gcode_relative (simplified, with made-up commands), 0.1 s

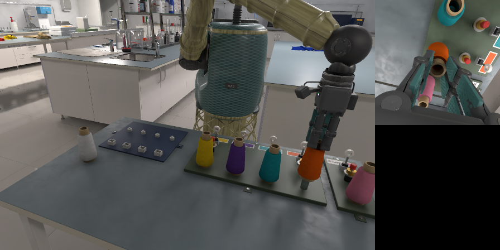R 790 207 173, 0 0 -100, -98 21 0, 24. Camera 1363 -63 455, -90 -12 -43, -14 99 3

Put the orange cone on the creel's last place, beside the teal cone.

G91 G1 X0.1 Y0.0 Z-9.1 A0.0 B0.0 C0.0 S16.1
